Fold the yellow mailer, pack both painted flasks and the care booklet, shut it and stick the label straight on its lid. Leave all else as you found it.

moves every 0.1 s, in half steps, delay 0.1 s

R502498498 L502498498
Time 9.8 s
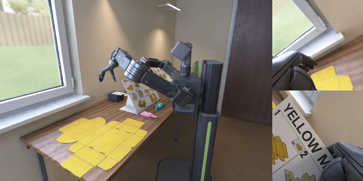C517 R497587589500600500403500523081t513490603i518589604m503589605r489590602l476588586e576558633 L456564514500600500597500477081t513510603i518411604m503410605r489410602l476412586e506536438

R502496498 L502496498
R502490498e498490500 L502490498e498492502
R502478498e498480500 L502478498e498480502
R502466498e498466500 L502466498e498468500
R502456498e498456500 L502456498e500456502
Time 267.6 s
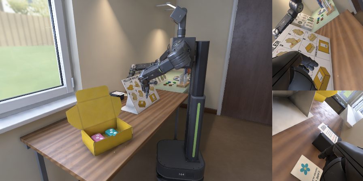C517 R484617666501600499452500412057t513491603i513585605m505537562r492533556l482533550e564562687 L524599536502599510488510401080t512507604i518415605m503414605r489414602l477418589e561524460

R452536462502492502500
hold
R491504493
hold
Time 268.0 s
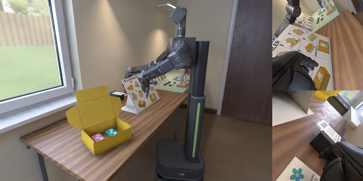C517 R477623660501600500456500410058t513491603i513585605m505537562r492533556l482533550e556563681 L524599536502599510488511401080t512507604i518415605m503414605r489414602l477418589e561524460

hold
hold
hold
hold
R502498502
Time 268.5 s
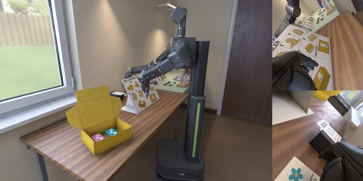C517 R476623660501600500456500410058t513491603i513585605m505537562r492533556l482533550e556563680 L524599536502599510488511401080t512507604i518415605m503414605r489414602l477418589e561524460

R502498504
hold
hold
hold
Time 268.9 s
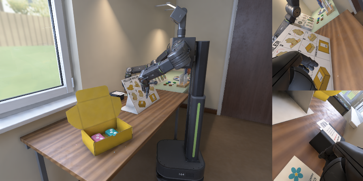C517 R476623660500600500456500410058t513491603i513586605m505537562r492533556l482533550e556563681 L524599536502599510488511401080t512507604i518415605m503414605r489414602l477418589e561524460

hold
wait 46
R496528496
R493556493500498502500
R493574493
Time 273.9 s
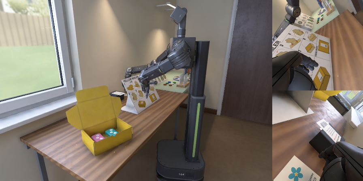C517 R476624660500600500456500410058t513491603i513586605m505537562r492533556l482533550e555563680 L524599536502599510488511401080t512507604i518415605m503414605r489414602l477418589e561524460

R495574495
R498562498
R500544500
R502526500
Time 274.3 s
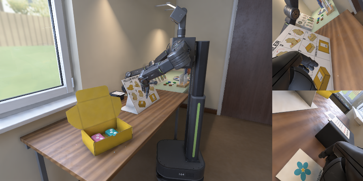C517 R475637659500600499457499410058t513491603i513587605m505537562r492533556l482533550e548564670 L524599536502599510488511401080t512507604i518415605m503414605r489414602l477418589e561524460

hold
hold
hold
Ri500502499
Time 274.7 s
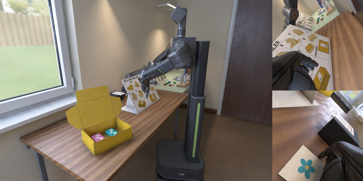C517 R475639659499600500457500410059t513490603i513587605m505537562r492533556l482533550e547563669 L524599536502599510488511401080t512507604i518415605m503414605r489414602l477418589e561524460

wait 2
Ri499504499
hold
Rt500501500
Rt500507502i500499500
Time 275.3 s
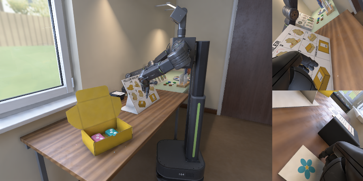C517 R475639659500600500457500410060t513490603i512589604m505537562r492533556l482533550e547563669 L524599536502599510488511401080t512507604i518415605m503414605r489414602l477418589e561524460

Rt500510499i500492501
Rt500510498i500490499
Rt500510497i500490497
Rt500508495i501491495
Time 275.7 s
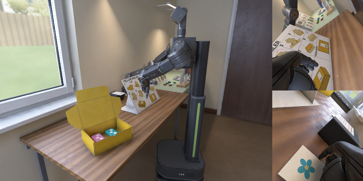C517 R474639659500600500457500410048t513498601i512582602m505537562r492533556l482533550e547563669 L524599536502599510488511401080t512507604i518415605m503414605r489414602l477418589e561524460

Rt500506496i501494497
Rt500509502i500492503m500500499r500500499l500500499
Rt500506503i500493504m500500498r500500498
Rt500510499i501489499l500500498
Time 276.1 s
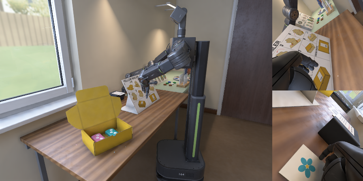C517 R474639659500600500457500410043t513502600i512578601m505537562r492533555l482533550e547563669 L524599536502599510488511401080t512507604i518415605m503414605r489414602l477418589e561524460

Rt500510497i501489497m500500498r500500498
Rt501510497i501490497m500500498l500500498
Rt501510497i501488498r500501498
Ri501485498m500500498
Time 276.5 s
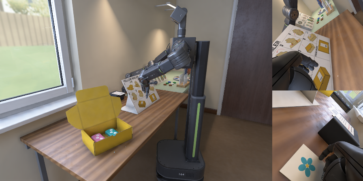C517 R475639660500600501457500410040t513505599i513578599m505537559r492534552l482533547e547563669 L524599536502599510488511401080t512507604i518415605m503414605r489414602l477418589e561524460

Rt500510497i501483498l501501499
Rt500511497i501482498r500501498
Rt500512497i501481498m500500499l500501499
Rt499513497i501480498m501500498l500500499
R504498500t499514497i501479498r500500499l500500499
R504496500t500515497i502478497r500500498l500500499
R504488500t500516497i502477497m500501499l500501498
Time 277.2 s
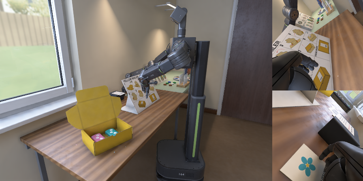C517 R475639660500600500457500410039t513505599i513578599m506537556r492535550l482534546e548564670 L524599536502599510488511401080t512507604i518415605m503414605r489414602l477418589e561524460

R502482500
R504472500t500518496i502475496m500501498r500501499
R504464500
R510452503t500520495i502473495r500501499l500500499
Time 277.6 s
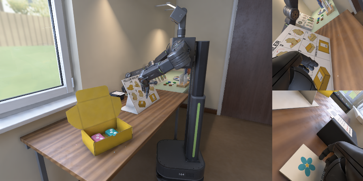C517 R475636660500600500457500410040t514506599i513578599m506538554r492535548l482535544e550564673 L524599536502599510488511401080t512507604i518415605m503414605r489414602l477418589e561524460

R513444506498502500500
R519440510t499521495i502471495m500500499
R521444510500504500500
R517458506t499523493i503469494r499500499
